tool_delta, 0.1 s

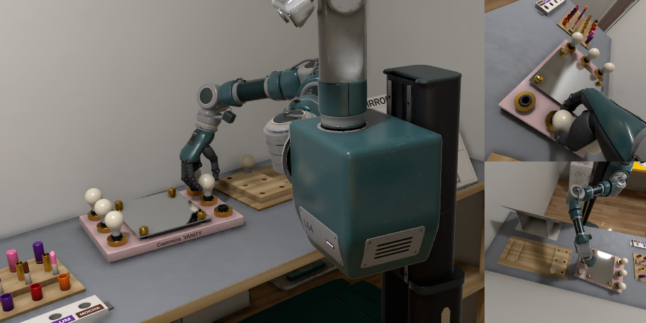R -136 586 1573, 22 97 11, -85 25 -46, 37, tips 15 20 124, 24 72 126, 7 72 126, -10 40 60, -21 40 55. Base. Camera 677, -2 32 95, 100 7 0

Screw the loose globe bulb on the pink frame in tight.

R500499500500514555485t503519496i499488498m499489496r500501497l500500499 B500500500
